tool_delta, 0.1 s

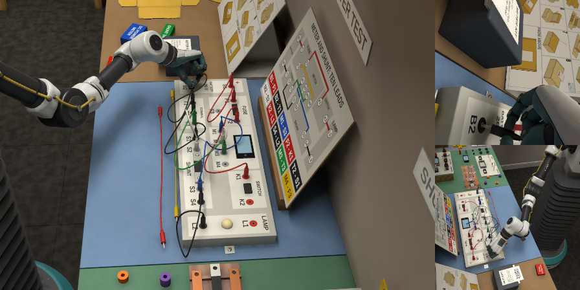R -18 1073 1374, 54 81 -24, 44 -3 89, 0, tips 17 36 106, 20 57 108, 7 45 63, -10 43 55, -22 41 51. Base. Camera 1131, 2 69 72, 100 -3 0

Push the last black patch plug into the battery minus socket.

R507499494498493501501t501514493i501485490m500500500r500500500l501500500 B500500500
